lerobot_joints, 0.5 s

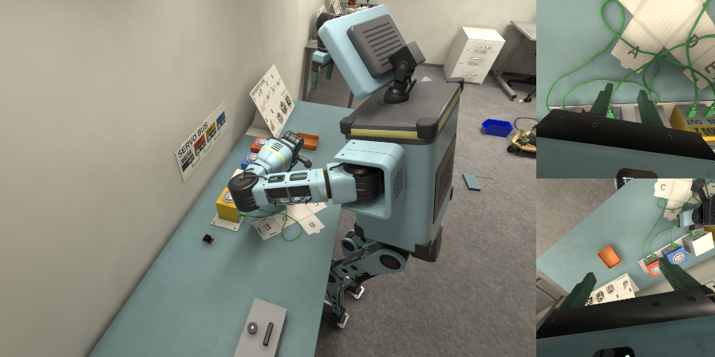R joints 127 33 -69 102 -67 115 -103, 405 -150 438, 0 0 -100, 0 100 0, 110. L joints 91 35 -89 123 63 -90 90, 390 116 98, 15 1 -99, -3 100 0, 44. Torso joints 463. Base. Camera -89 833 914, 45 -57 -69, -79 -62 0
{"right_j1.pos": 127.3, "right_j2.pos": 33.2, "right_j3.pos": -69.1, "right_j4.pos": 102.5, "right_j5.pos": -66.6, "right_j6.pos": 115.3, "right_j7.pos": -102.6, "right_grip.pos": 100, "left_j1.pos": 90.9, "left_j2.pos": 35.3, "left_j3.pos": -88.8, "left_j4.pos": 123.3, "left_j5.pos": 63.4, "left_j6.pos": -90.4, "left_j7.pos": 89.5, "left_grip.pos": 40, "t1.pos": 463.2, "forward.pos": 0.0, "left.pos": 0.0, "turn_left.pos": 0.0}

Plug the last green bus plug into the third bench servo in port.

{"right_j1.pos": 127.2, "right_j2.pos": 33.2, "right_j3.pos": -69.1, "right_j4.pos": 102.5, "right_j5.pos": -66.7, "right_j6.pos": 115.3, "right_j7.pos": -102.6, "right_grip.pos": 100, "left_j1.pos": 83.1, "left_j2.pos": 40.8, "left_j3.pos": -98.7, "left_j4.pos": 135.9, "left_j5.pos": 57.3, "left_j6.pos": -87.0, "left_j7.pos": 77.9, "left_grip.pos": 40, "t1.pos": 463.5, "forward.pos": -0.1, "left.pos": -0.1, "turn_left.pos": 0.0}
